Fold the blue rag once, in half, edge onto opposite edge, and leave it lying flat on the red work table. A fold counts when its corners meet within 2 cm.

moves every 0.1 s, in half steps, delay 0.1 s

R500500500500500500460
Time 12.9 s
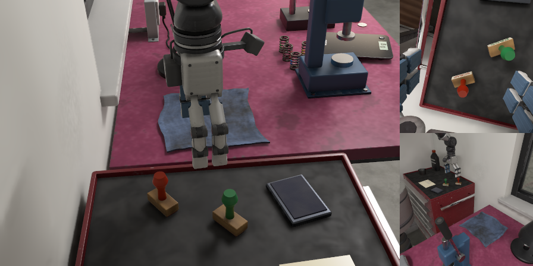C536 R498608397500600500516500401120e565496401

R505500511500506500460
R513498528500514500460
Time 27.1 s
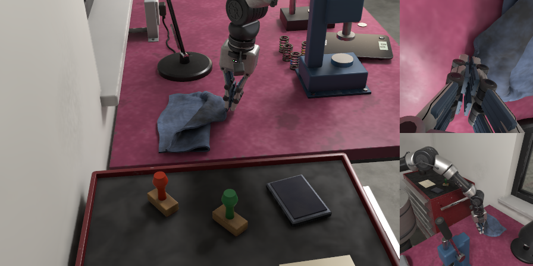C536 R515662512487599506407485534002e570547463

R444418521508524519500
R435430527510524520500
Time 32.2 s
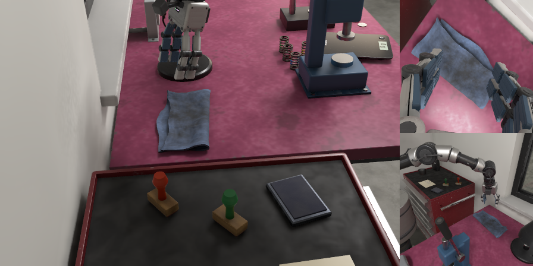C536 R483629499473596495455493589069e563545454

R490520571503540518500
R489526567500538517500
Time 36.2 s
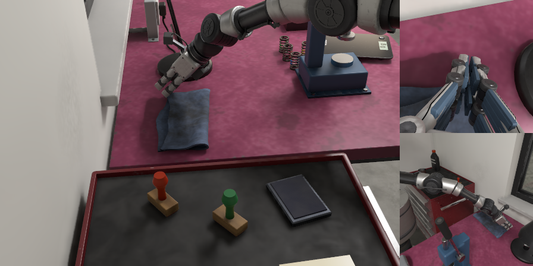C536 R471664534441576529545500590003e564584464

R506438488495500489540
R512424476494500485540
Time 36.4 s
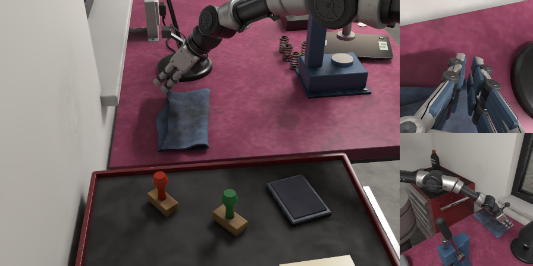C536 R471660533443577528545500590015e564580464

R518420463491500484540
R518430457492500486540
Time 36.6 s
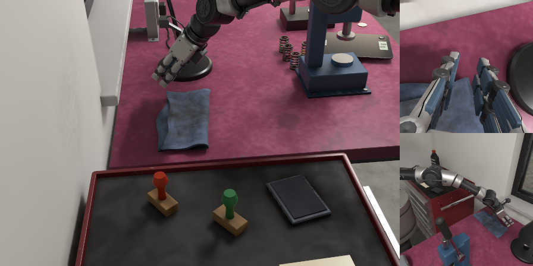C536 R473652531447581526545500589032e564573464

R518450460493500487540
R513476473497500492540
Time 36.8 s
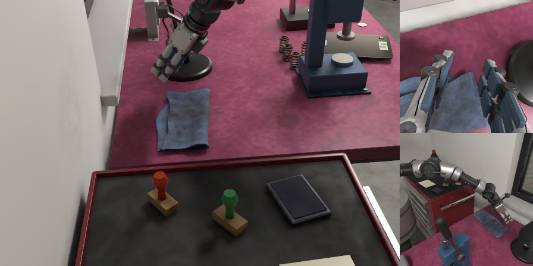C536 R474646527450583525545500589050e564563462

R505492489498500497540
R500500497499500498540
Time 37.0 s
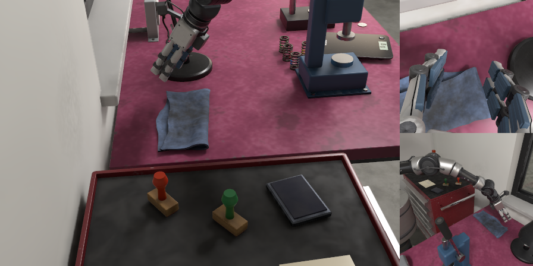C536 R476644525452585524545500589068e564557461

R498500501500500500533
hold
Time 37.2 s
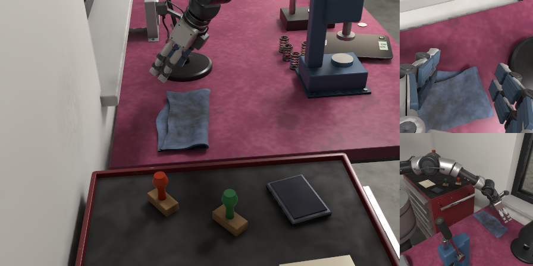C536 R475644525453585524545500589086e564557461

R500500500
hold
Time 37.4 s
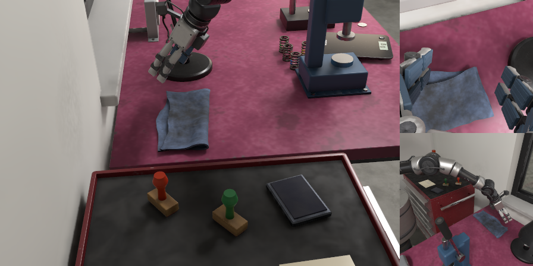C536 R475644525452585524545500589103e564557461

hold
hold
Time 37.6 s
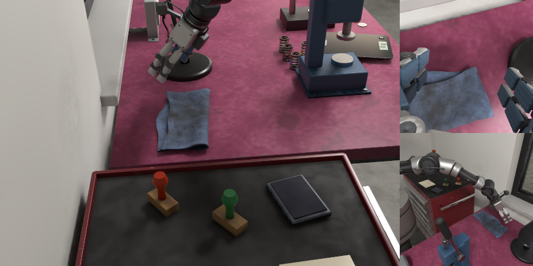C536 R475644525452585524545500589105e564557461

hold
hold
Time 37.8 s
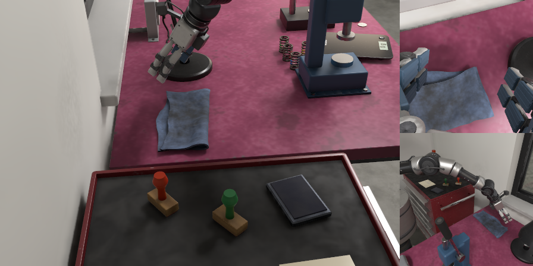C536 R475644525452585524545500589105e564557461

hold
hold
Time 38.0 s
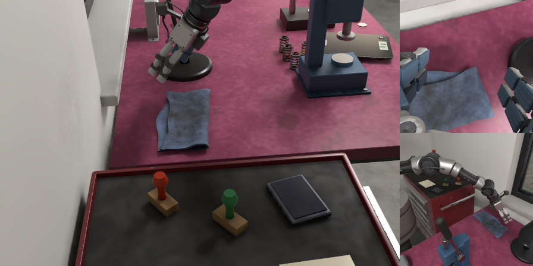C536 R475644525452585524545500589105e564557461

hold
hold
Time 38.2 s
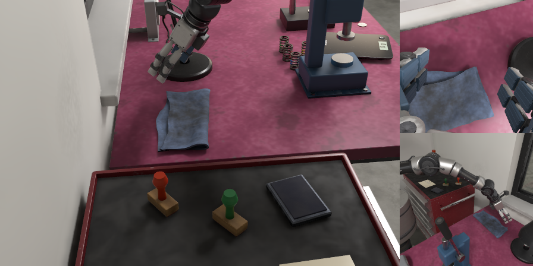C536 R475644525452585524545500589105e564557461

done
